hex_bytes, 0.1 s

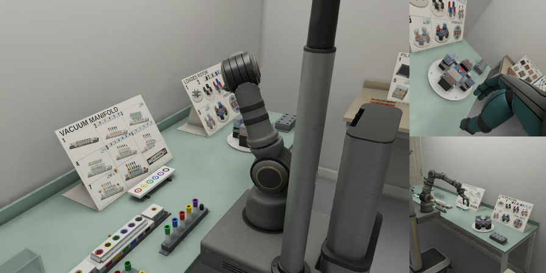R 176 506 1244, -2 100 0, 52 1 85, 47, tips 12 10 105, 20 69 105, 5 68 105. Base. Camera 1523, -1 43 90, 100 1 0

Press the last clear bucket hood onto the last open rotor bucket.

7BB78D8098008008006B3800800800800800800800800800800800800
